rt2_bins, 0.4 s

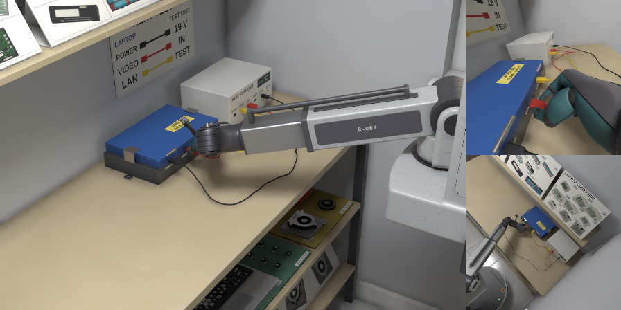R 755 99 68, 71 -7 -70, -9 -100 1, 2, tips 17 29 122, 16 60 122, 7 33 70, -8 29 64, -17 31 56. Base. Camera -300 1497 1074, 47 -72 -51, -84 -54 -2

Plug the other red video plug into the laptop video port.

0 131 128 128 128 128 128 255 128 128 128 128 128 128 128 128 128 128 128 128 128 128 128 128 128 128
